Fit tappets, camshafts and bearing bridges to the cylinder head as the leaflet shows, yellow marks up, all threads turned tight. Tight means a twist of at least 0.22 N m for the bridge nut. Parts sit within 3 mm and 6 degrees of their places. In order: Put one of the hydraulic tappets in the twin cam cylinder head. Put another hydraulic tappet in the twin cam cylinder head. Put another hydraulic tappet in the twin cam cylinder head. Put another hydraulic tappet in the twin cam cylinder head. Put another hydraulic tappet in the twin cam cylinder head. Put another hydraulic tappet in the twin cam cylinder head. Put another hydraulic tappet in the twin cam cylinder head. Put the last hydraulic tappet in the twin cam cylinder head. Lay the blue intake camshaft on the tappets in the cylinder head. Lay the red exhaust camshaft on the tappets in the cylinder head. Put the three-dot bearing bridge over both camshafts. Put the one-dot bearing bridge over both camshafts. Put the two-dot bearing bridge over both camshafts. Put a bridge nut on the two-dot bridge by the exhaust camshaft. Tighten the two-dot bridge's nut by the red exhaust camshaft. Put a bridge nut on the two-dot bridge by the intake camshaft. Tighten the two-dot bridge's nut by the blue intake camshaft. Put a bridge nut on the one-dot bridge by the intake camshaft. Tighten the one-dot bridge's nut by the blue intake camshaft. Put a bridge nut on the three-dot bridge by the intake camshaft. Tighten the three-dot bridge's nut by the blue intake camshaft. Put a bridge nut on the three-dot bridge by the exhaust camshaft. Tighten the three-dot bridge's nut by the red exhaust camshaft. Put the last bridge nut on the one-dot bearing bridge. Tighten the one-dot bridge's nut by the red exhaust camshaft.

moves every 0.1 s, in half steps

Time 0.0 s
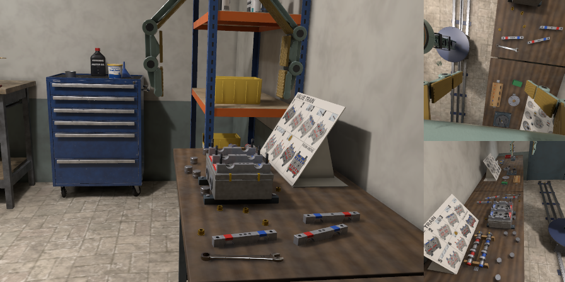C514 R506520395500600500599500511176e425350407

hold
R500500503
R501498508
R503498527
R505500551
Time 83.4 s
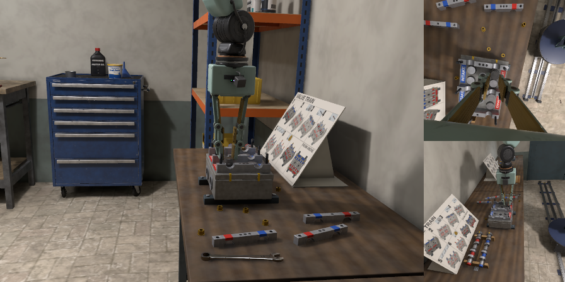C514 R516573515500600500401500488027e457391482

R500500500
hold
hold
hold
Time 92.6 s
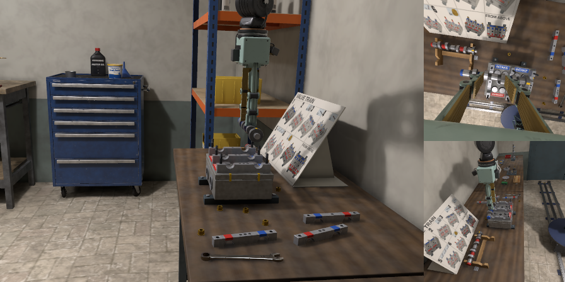C514 R533553549501600502513501401065e454398495

R504492419
R505494432
R504494444
R502506460
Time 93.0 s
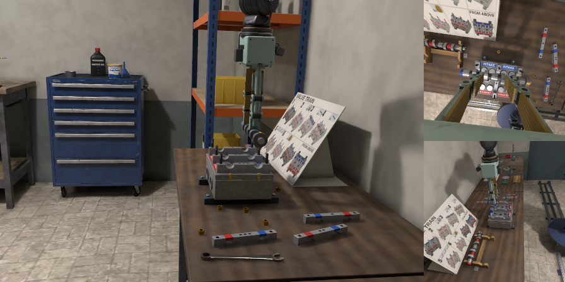C514 R534553533500600501513501401065e456393486

R502518474
R501530486
R499538494
R498532499
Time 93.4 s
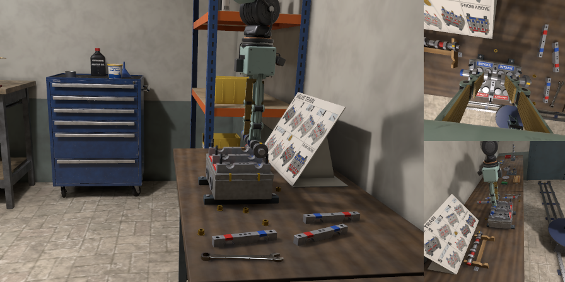C514 R534561531500600500513500401065e458396486

R500522500
R500506500
R500500500
hold
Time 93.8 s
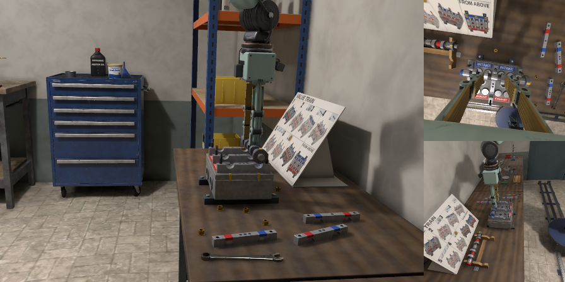C514 R534564531500600500513500401065e460398487

R500496500
hold
hold
hold
R498498499
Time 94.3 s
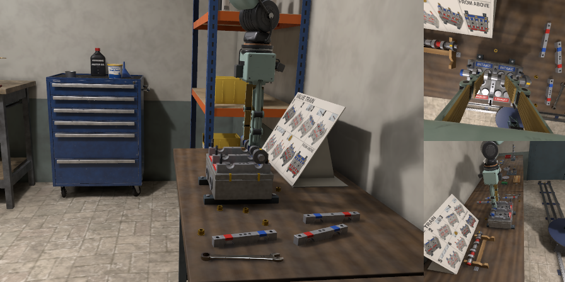C514 R535564531500600500513500401065e460399487

R498504499
R498510499
R500514500
R500514500
